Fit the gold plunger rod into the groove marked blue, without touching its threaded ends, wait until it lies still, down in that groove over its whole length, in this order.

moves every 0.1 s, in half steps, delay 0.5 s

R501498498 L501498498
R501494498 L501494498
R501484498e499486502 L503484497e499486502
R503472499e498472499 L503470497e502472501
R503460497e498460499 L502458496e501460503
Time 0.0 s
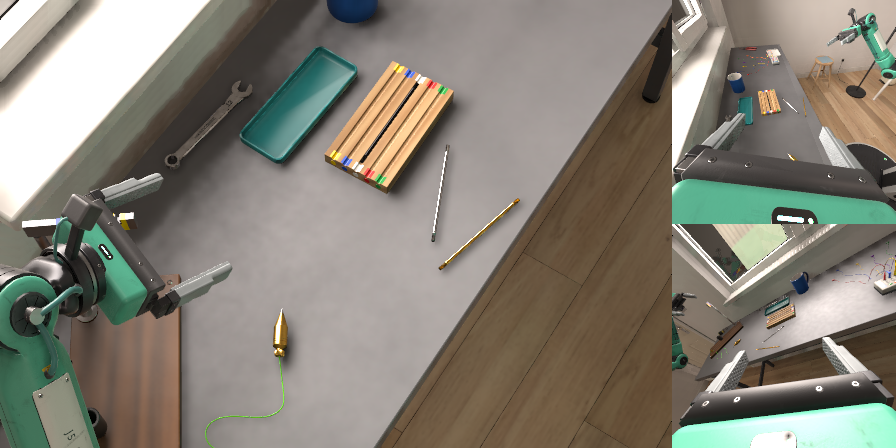C563 R616780433412536529543538582110e695817350 L456754378564547561562514423110e441796283

R502450496e498456504 L501450498e498454504
R501444498e499454508 L501444498e496450505
R503452499e499456506 L503450499e498454504
R503458499e499460502 L503458499e499460502
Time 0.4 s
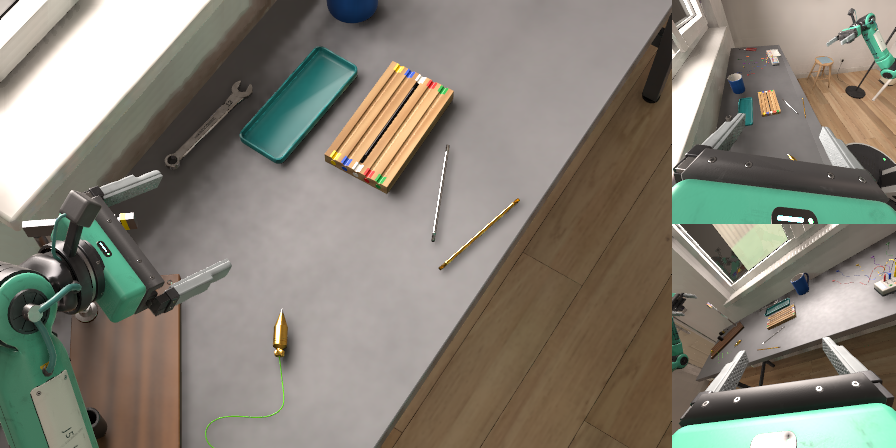C563 R616777433412537529543538582110e695815350 L457752378564546561562514423110e441795284

R501464498e498462499 L503462497e502464501
R501460498e497460501 L502458496e501460503
R502458496e497460501 L501458498e501460503
R503458497e499460502 L501458498e499458502
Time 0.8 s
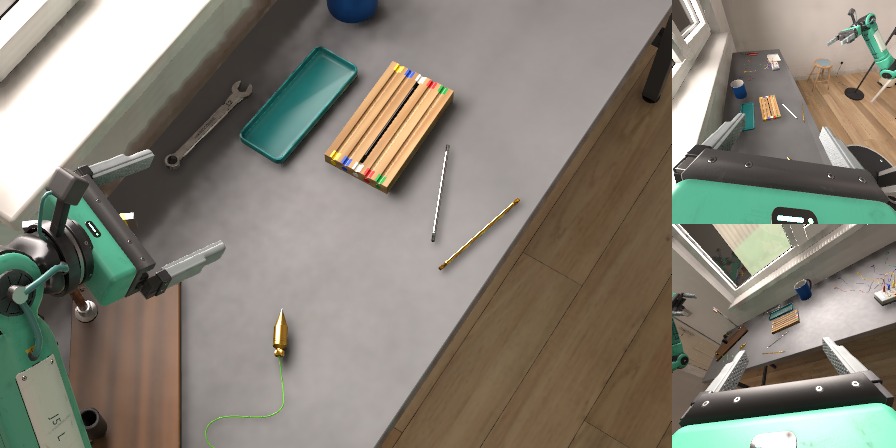C563 R616766433412536529543538582110e695806351 L456741378564546561562514423110e441784284

R503460499e499460502 L503458497e499460502
R503458499e499460502 L503458497e501460503
R501458498e497460501 L503458499e501460503
R501466498e496464498 L501466498e502464501
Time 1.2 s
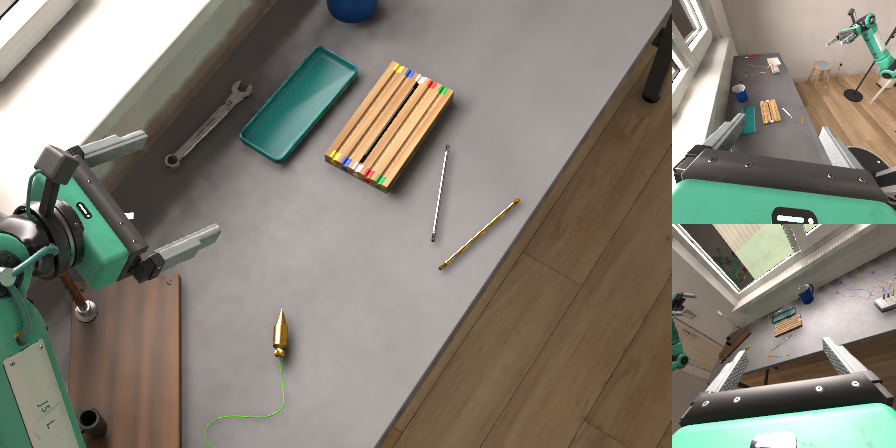C563 R616758433412537529543538582110e695797351 L456732378564546561562514423110e441776284

R501476498e496470494 L501476498e505472498
hold
L503496497
hold
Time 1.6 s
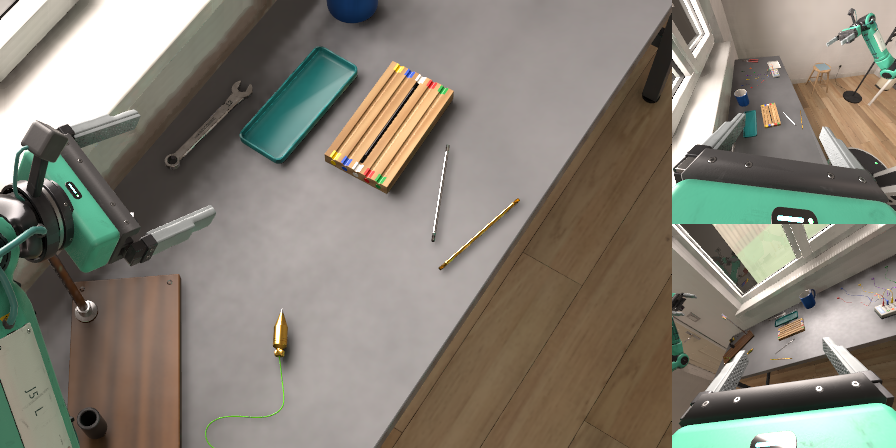C563 R616749433412536529543538582110e695787351 L456723378564547561562514423110e441766284

hold
hold
L522518505500500500460
L544540513497498501460
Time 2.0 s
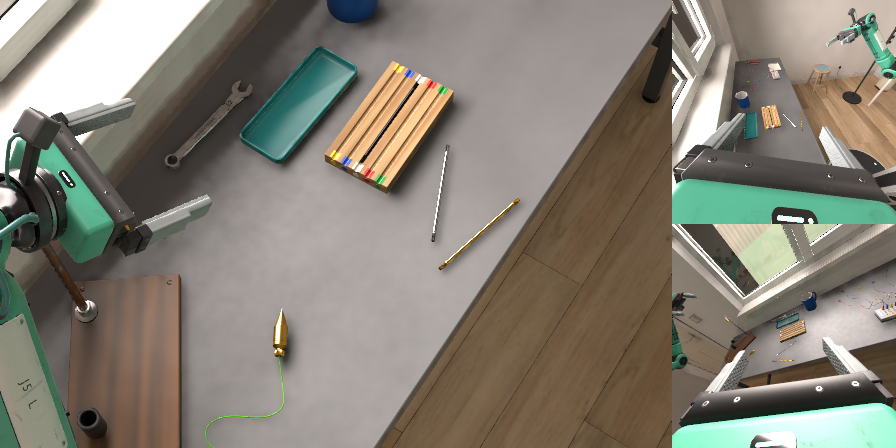C563 R616745433412537529543538582110e695781350 L456720378564546561562514423110e441761283

L557558519496498500460
L563568522496498500460
L562574519496498500468e532544497
L558576517496498500500e532544497
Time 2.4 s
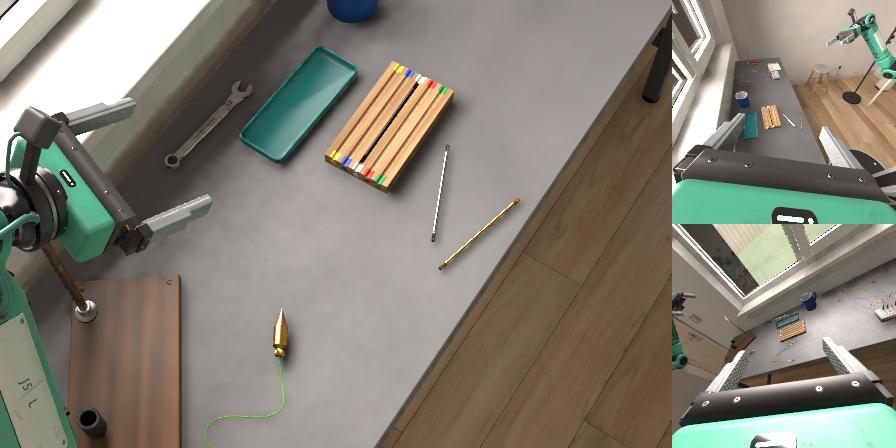C563 R616745433412537529543538582110e695782350 L457720378564546561563514423110e441761283

L558580517496498500500e534542493
L556582516495498502500e535540491
L553582515495498502500e535538491
L551580514496498500500e535536491
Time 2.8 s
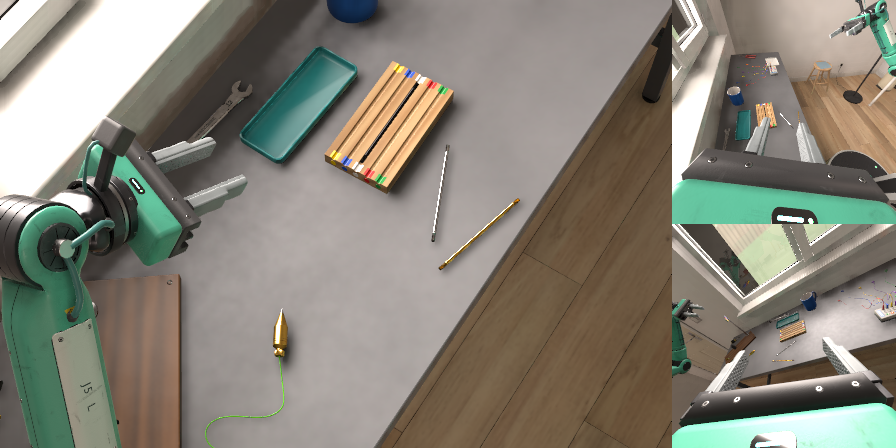C563 R616745433412537529543538582110e695782350 L469734383563549560564512424030e446768282

L551584514496498500500e537536490
L551584514496498500500e536534492
L551584514496498500500e537534495
L548584515495498502500e539532496
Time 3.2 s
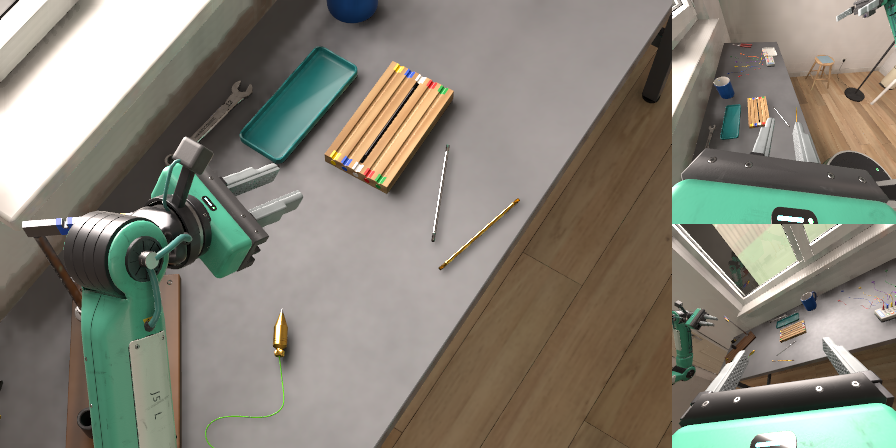C563 R616745433412537529543538582110e695781350 L482752387562551559565509424028e454778280

L550586516495498502500
L550586516496496500500
L550582516496496500500
L549582518496498500500
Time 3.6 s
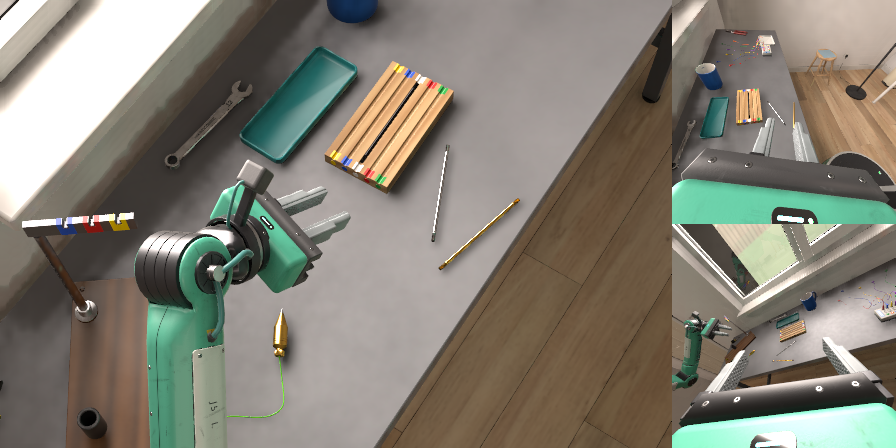C563 R616745433412537529543538582110e695782350 L493771391561553558566507425028e462786277

L551580518496498500500e545528512
L552576521495498502500e548526515
L551568523496498500500e542520519
L547560521496498500500e539518520
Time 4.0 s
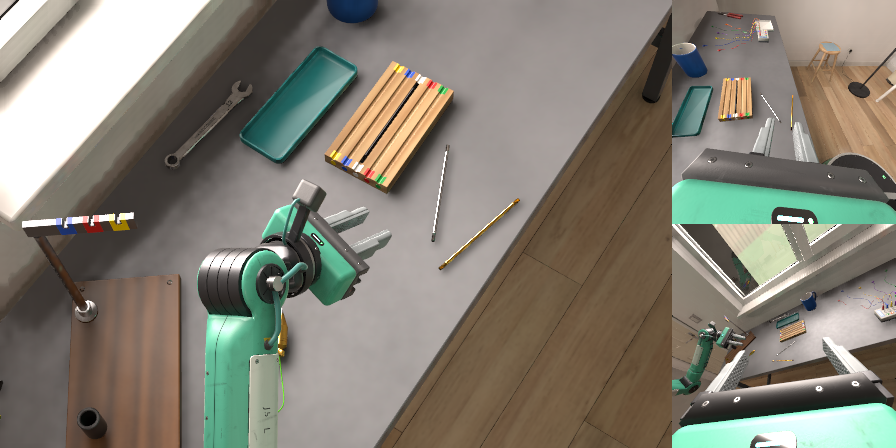C563 R616745433412537529543538582110e695781350 L504791395560556558567504426028e471793276

L543548521
L541538521
L535528520
L528518517500498500500
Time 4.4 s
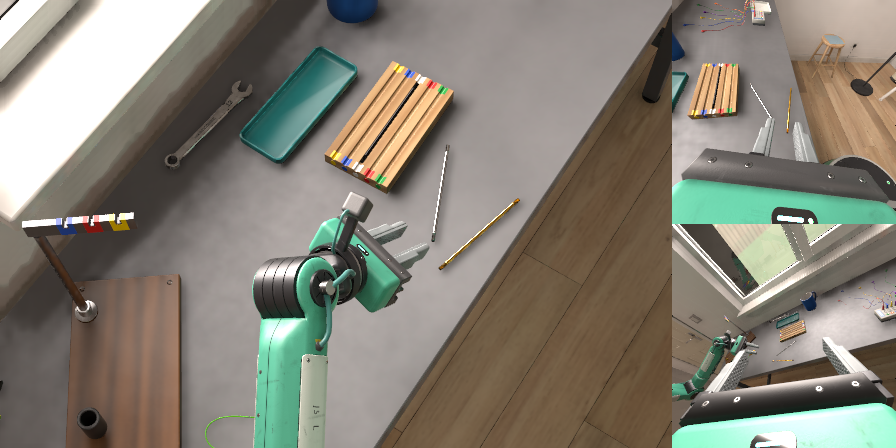C563 R616745433412537529543538582110e695782350 L516808400559558556568501427028e480799278

L516508509
hold
hold
hold
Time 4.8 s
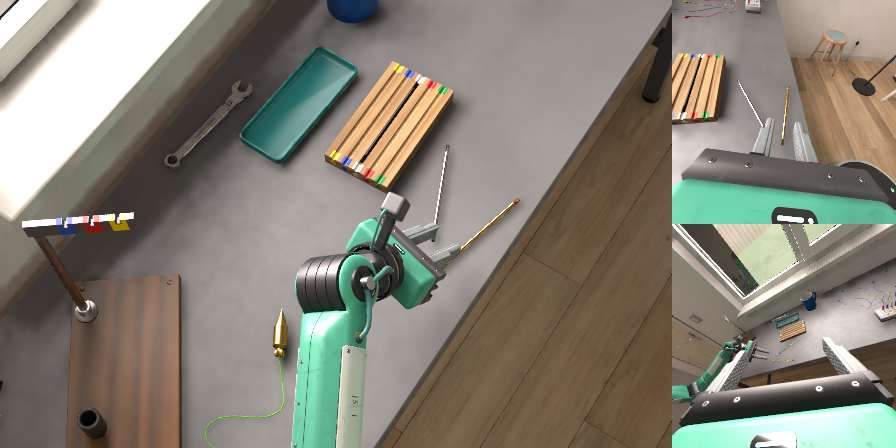C563 R616745433412536529543538582110e695782350 L526819405559559555568500427028e488802282

hold
hold
L500496496
hold
hold
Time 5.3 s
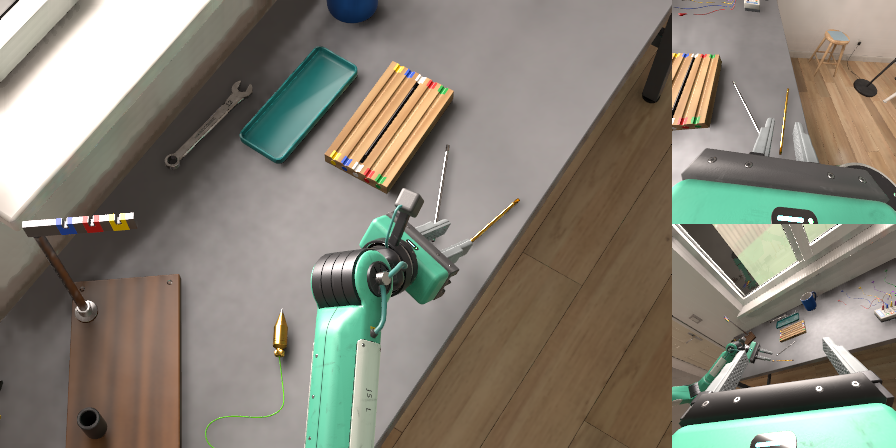C563 R616745433412536529543538582110e695782350 L529821407558559556569500428028e491803284

hold
L513504510
L527510523
R501498498 L535514529
L540518533499500502500
L537522530e535504535
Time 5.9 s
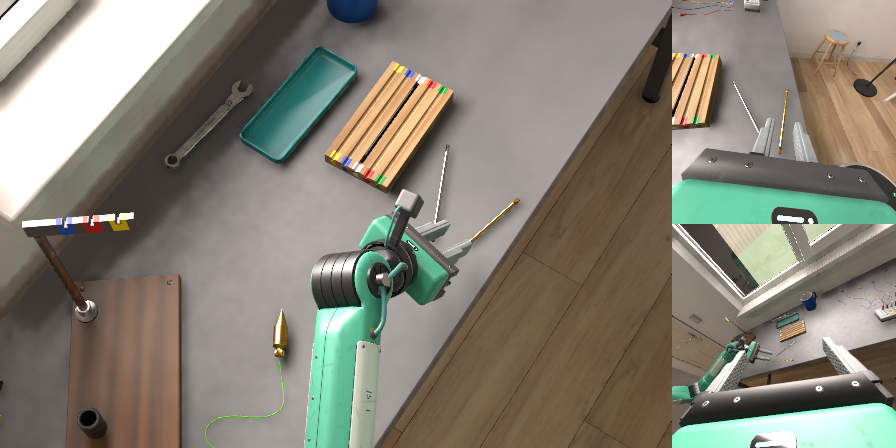C563 R616745433412536529543538582110e695782350 L529821407558559556569500428028e490803284

L532522525500500500500
L525522518
L517522512
L508520506
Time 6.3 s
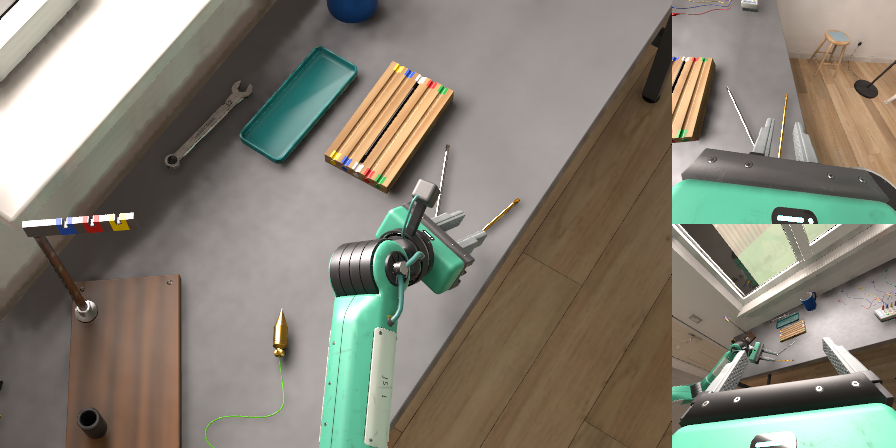C563 R616745433412536529543538582110e695782350 L535823412558559556569500428028e494803288

L504514502
L501506498
hold
hold
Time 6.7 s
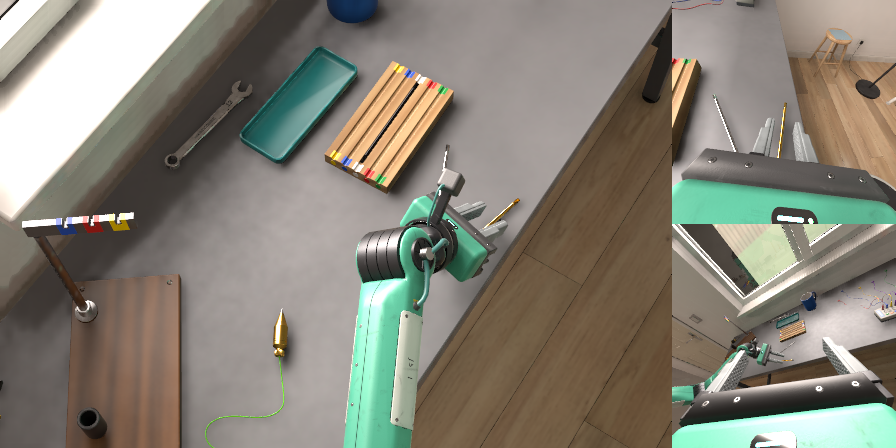C563 R616745433412536529543538582110e695782350 L541829418558560555569500427028e500804294

L499502497498500499472
hold
L502502496
hold
hold
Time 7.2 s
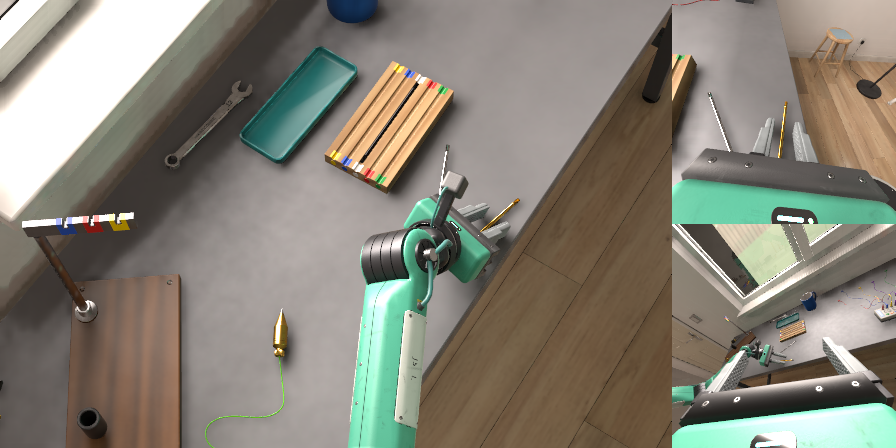C563 R616745433412536529543538582110e695782350 L542831419558559556569500427028e501804295

hold
L498482499
L496462505
L481446522502496501500
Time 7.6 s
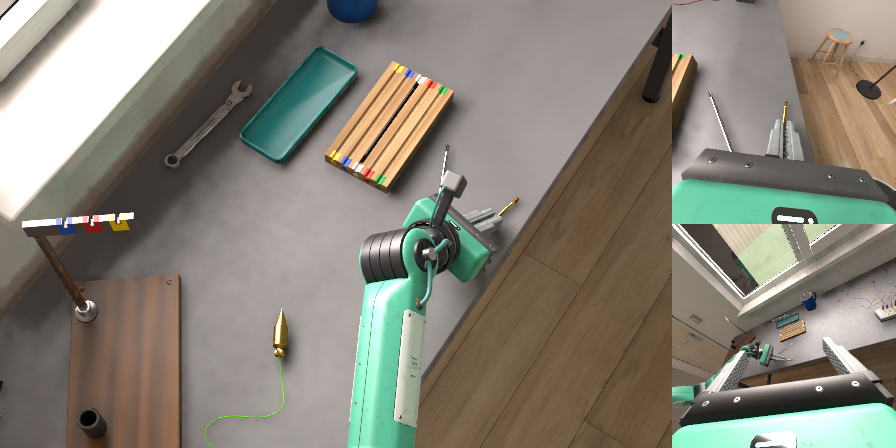C563 R616745433412536529543538582110e695782350 L542831419558559556569500428004e501804295

L468446538500492500500e494486539
L455456557500490500500e496482553
L447474570500488500500e495476559
L440484576500486500500e496472564
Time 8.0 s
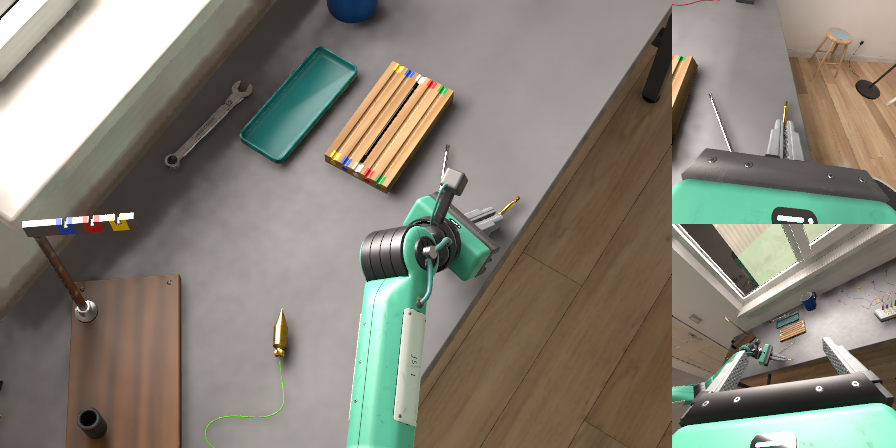C563 R616745433412536529543538582110e695782350 L542829419558560555569500427004e501804296

L439490578502486501500e498470563
L440496574502486501500
L443500569500486500500
L448504562500486500500
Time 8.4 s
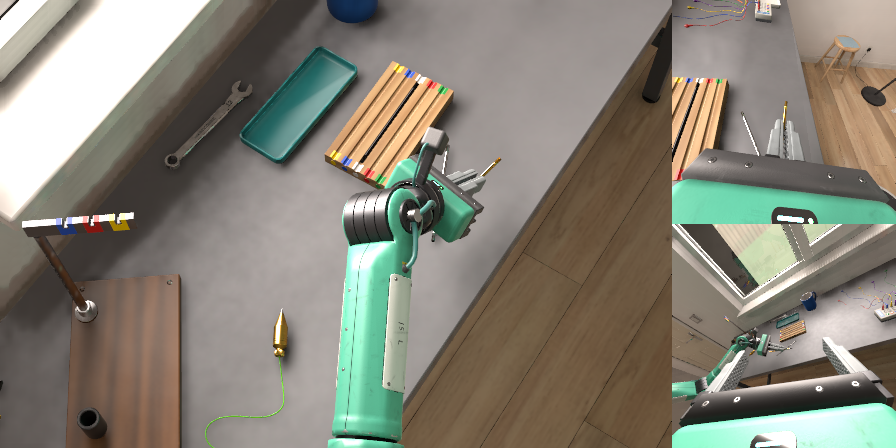C563 R616745433412536529543538582110e695782350 L534819430555560558573500432004e499801303

L453504556502488501500
L460506546502490501500
L467508540500492500500
L473510532499494502500
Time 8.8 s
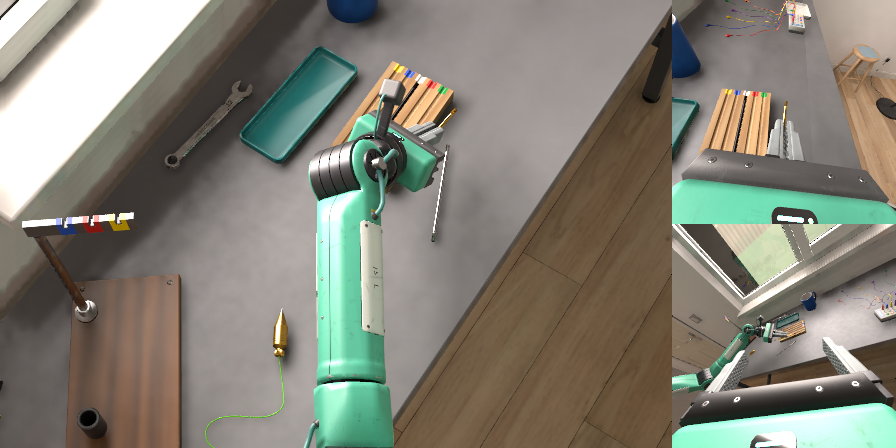C563 R616745433412536529543538582110e695782350 L521818447549560564579500439004e498794317

L481508522
L490504508
hold
L497498497
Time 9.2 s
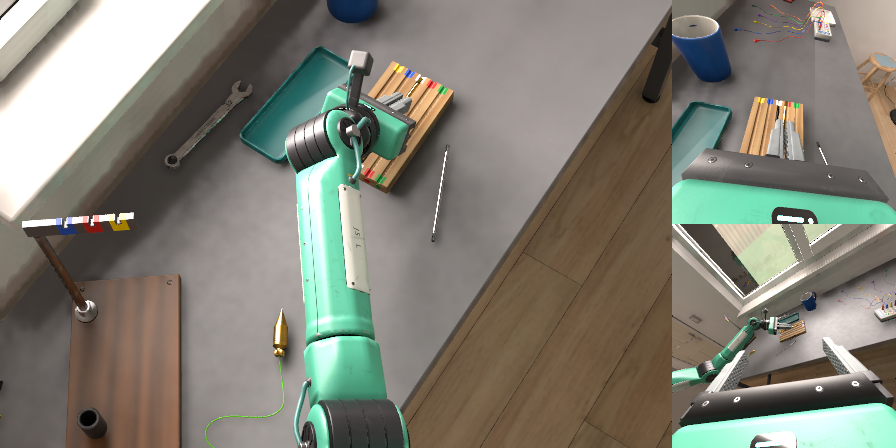C563 R616745433412536529543538582110e695782350 L511820459544559568584500446004e497787328

hold
hold
R499498497 L498504499501500498500
L496512498
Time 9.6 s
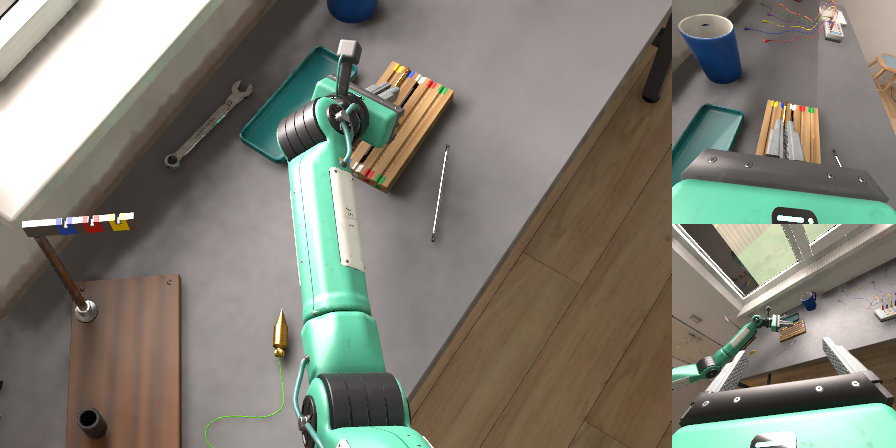C563 R616745433412536529543538582110e695782350 L508822464542560568585500448004e497783333

L496514498
L496512498
L499512497
L499508497502500501500
L499504497
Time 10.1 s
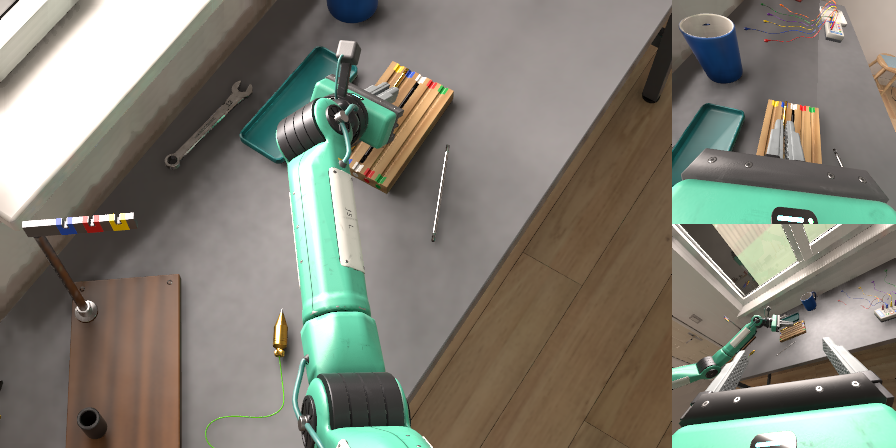C563 R616745433412536529543538582110e695782350 L508822464542560568585500448004e497783333

hold
hold
L501498498500500500510
L501498498500500500505
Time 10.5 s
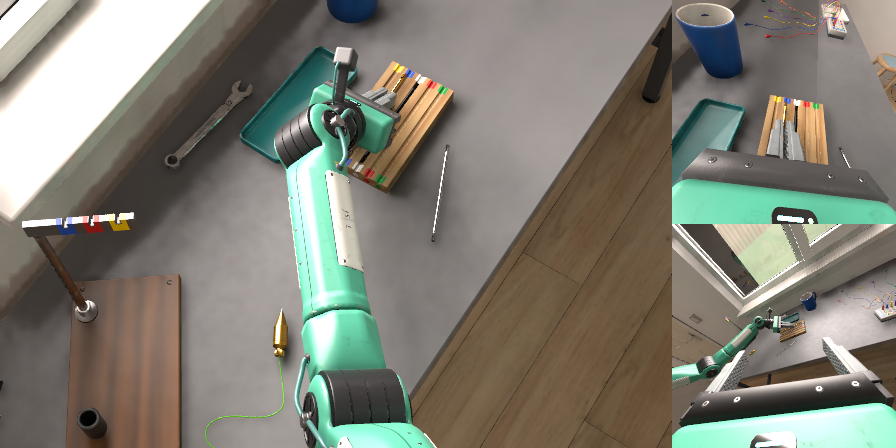C563 R616745433412536529543538582110e695782350 L507826464542559568585500448004e498783334

hold
L499498497
Le509496509
hold
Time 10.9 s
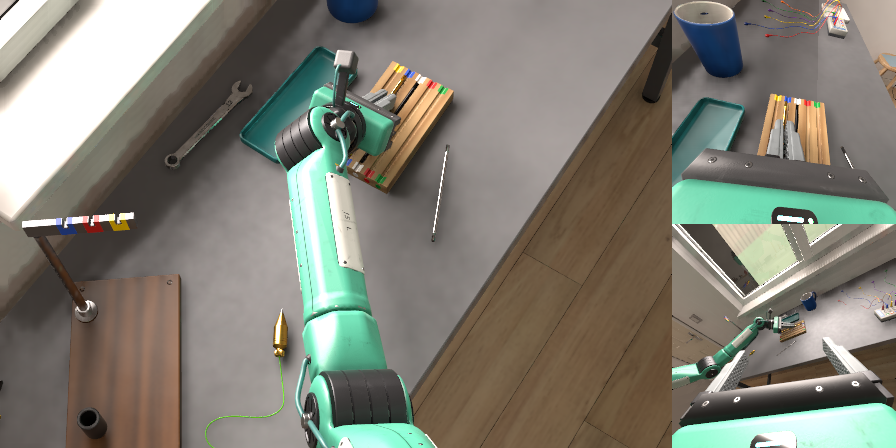C563 R616745433412536529543538582110e695782350 L507826464542559569585500448004e498783334

hold
hold
hold
L498484495
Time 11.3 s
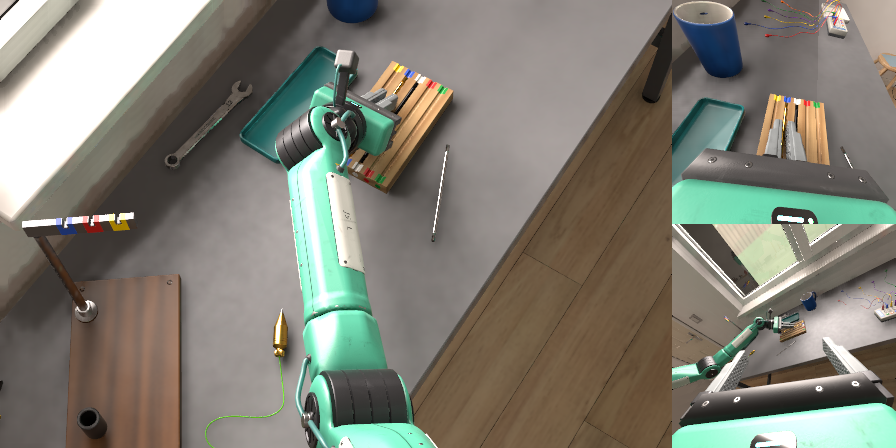C563 R616745433412536529543538582110e695782350 L507826464542559569585500448007e498783334

L498466490
L496452479
L495446467
L492446450
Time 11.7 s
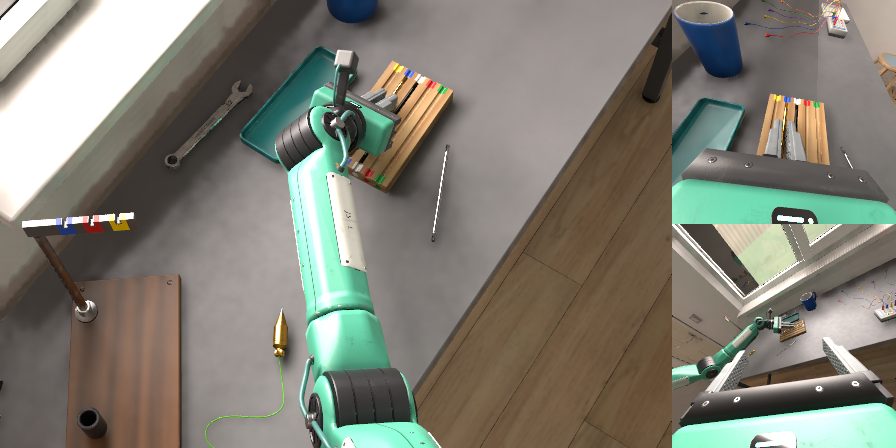C563 R616745433412536529543538582110e695781350 L507826464542559569585500448007e499783334

L490450439e478528451
L490458434e481526450
L491464437e480520452
L493470442e480516456
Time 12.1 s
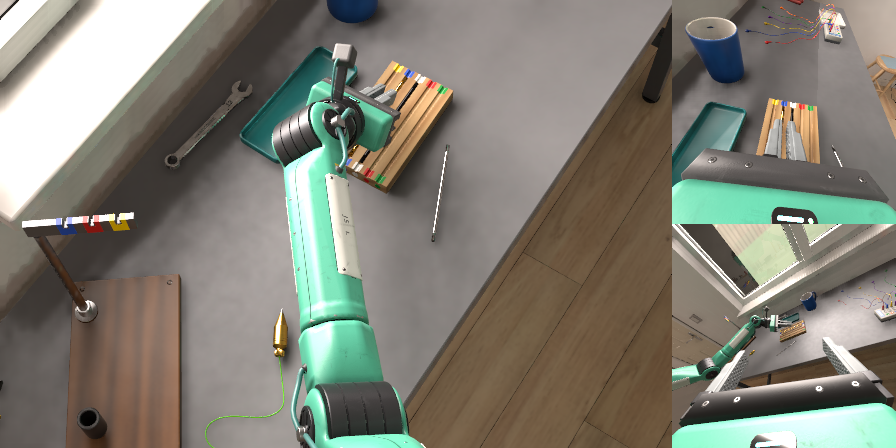C563 R616745433412536529543538582110e695781350 L507819461542559569585500448007e497784331

L494480449e485512465
L496488470e491506481
Le498500499
hold
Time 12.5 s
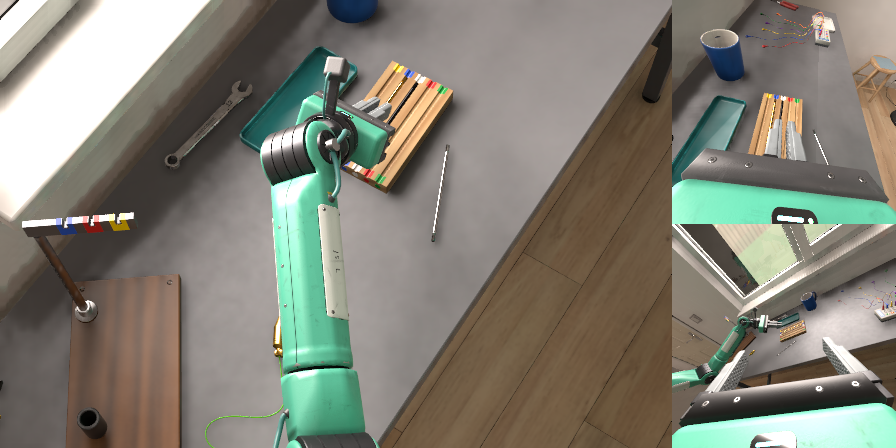C563 R616745433412536529543538582110e695782350 L505809448542559569585500448007e491791319

hold
L499498497
hold
hold
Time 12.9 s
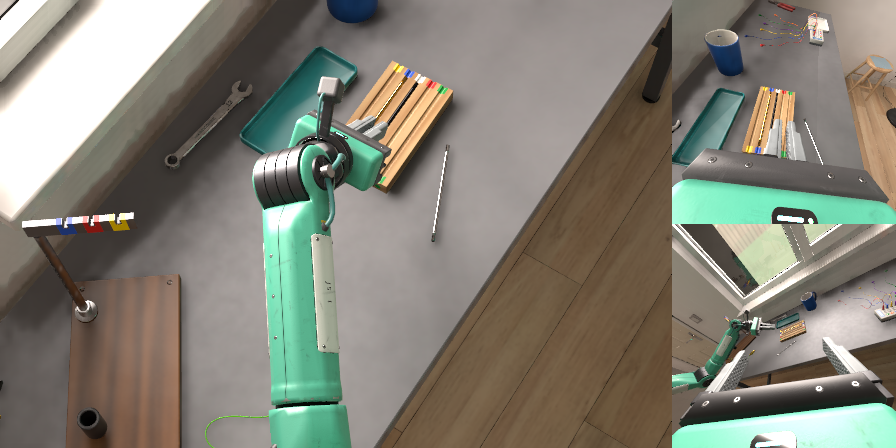C563 R616745432412536529543538582110e695781350 L504805439542559569585500448007e488794311

hold
hold
hold
hold
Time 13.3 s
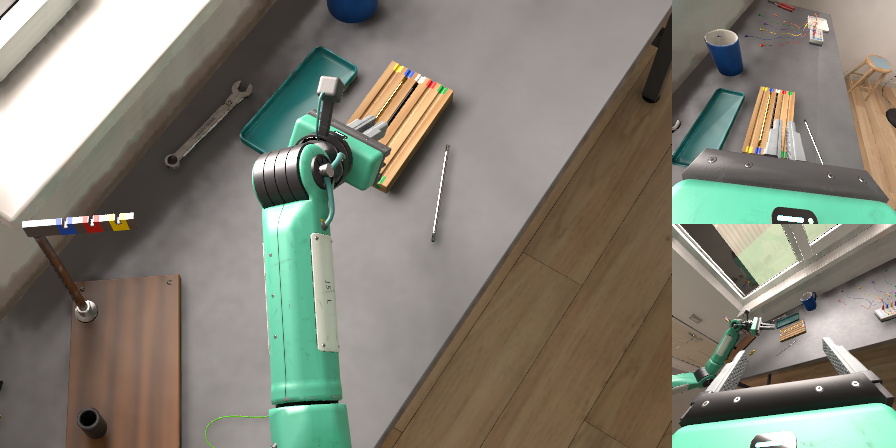C563 R616745433412536529543538582110e695782350 L504805439542559569585500448007e488794311

hold
hold
hold
hold
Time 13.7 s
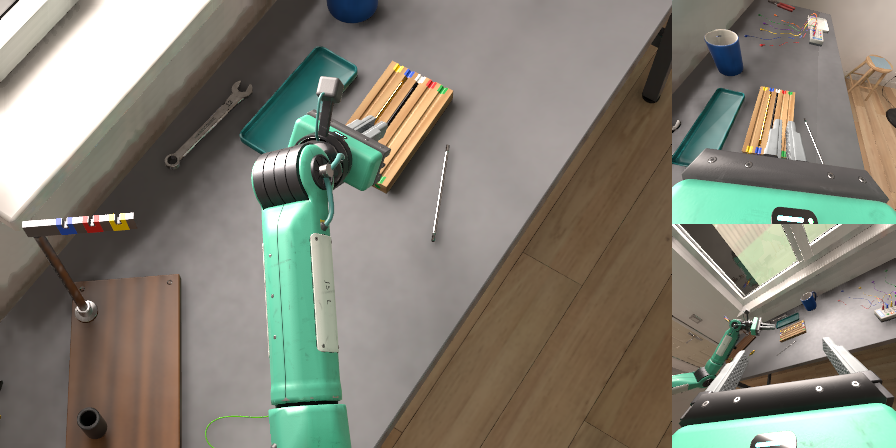C563 R616745433412536529543538582110e695782350 L504805439542559569585500448007e488794311

hold
hold
hold
hold
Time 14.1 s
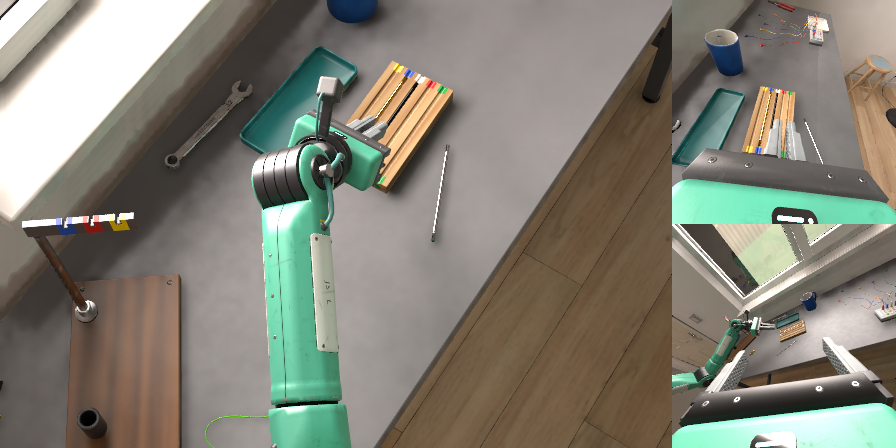C563 R616745433412536529543538582110e695782350 L504805439542559569585500448007e488794311

hold
hold
hold
hold
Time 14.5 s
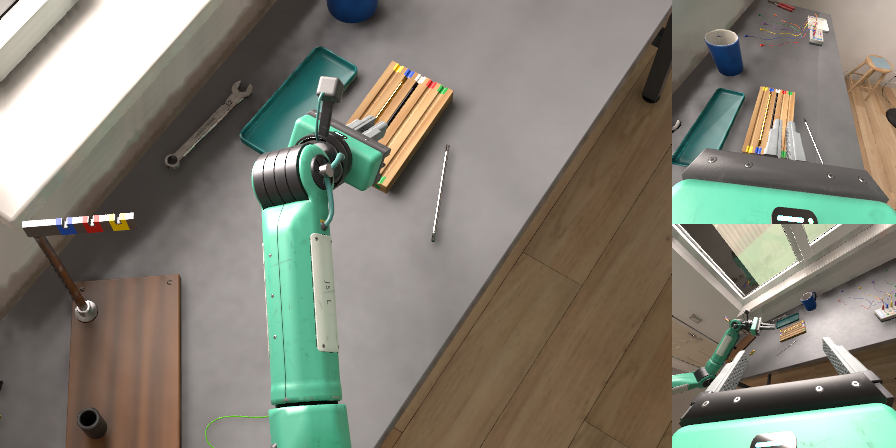C563 R616745433412536529543538582110e695782350 L504805439542559569585500448007e488794311

hold
hold
hold
hold
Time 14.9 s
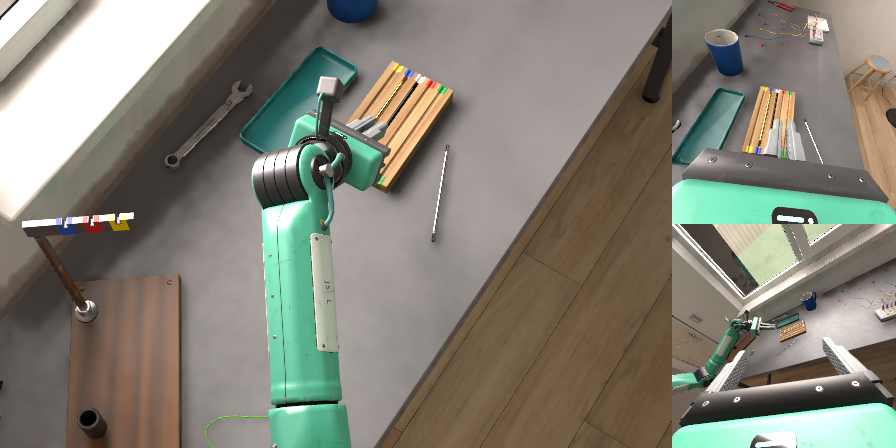C563 R616745433412536529543538582110e695782350 L504805439542559569585500448007e488794311

hold
hold
hold
hold
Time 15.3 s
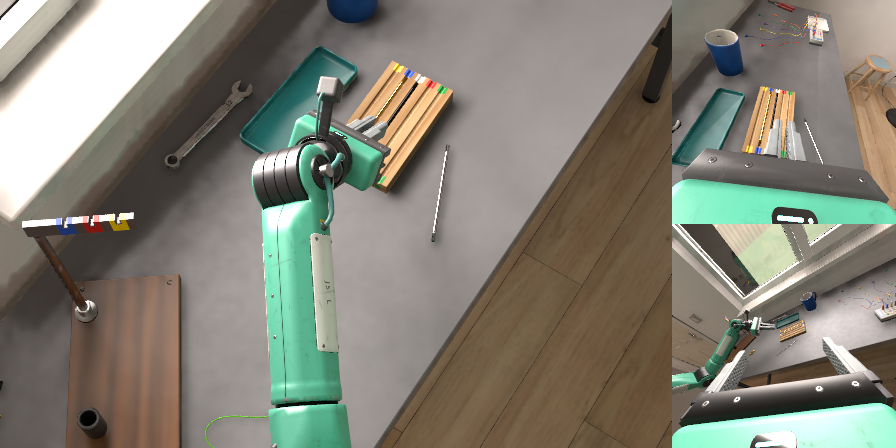C563 R616745433412536529543538582110e695782350 L504805439542559569585500448007e488794311

done
